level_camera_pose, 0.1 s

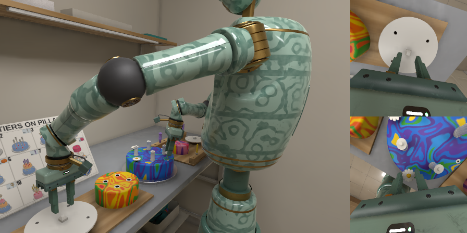R -10 369 926, -18 98 -5, -24 1 97, 32. L -301 397 551, 0 100 0, -51 0 -86, 36. Base. Camera 1292, 1 21 98, 100 -6 0
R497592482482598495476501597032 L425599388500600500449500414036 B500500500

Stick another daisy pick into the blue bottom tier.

R498593482481598495476501597027
